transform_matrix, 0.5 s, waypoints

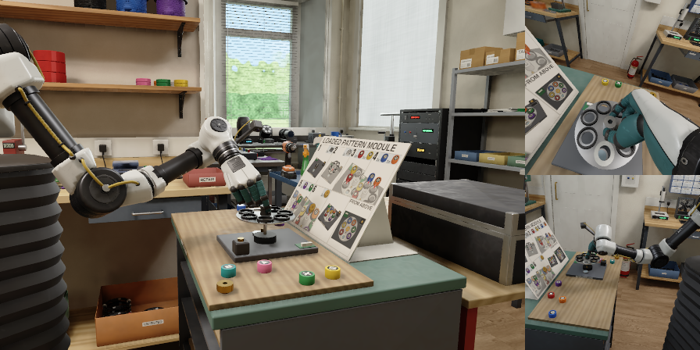R 454 -501 112, 38 -24 -89, -55 -84 0, 11, tips 15 29 124, 15 64 125, 6 45 63, -10 43 56, -22 42 51. Base. Camera -216 -1092 317, 74 66 -14, 67 -74 1
matrix: 0.748 -0.545 0.379 0.454 -0.488 -0.838 -0.242 -0.501 0.450 -0.004 -0.893 0.112; gripper: 0.011; thumb: 0.015 0.029 0.124; index: 0.015 0.064 0.125; middle: 0.006 0.045 0.063; ring: -0.010 0.043 0.056; little: -0.022 0.042 0.051
base: 0.000 0.000 0.000

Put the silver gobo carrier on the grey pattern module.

matrix: 0.719 -0.600 0.351 0.454 -0.524 -0.800 -0.293 -0.501 0.456 0.027 -0.889 0.101; gripper: 0.000; thumb: 0.017 0.041 0.121; index: 0.017 0.054 0.122
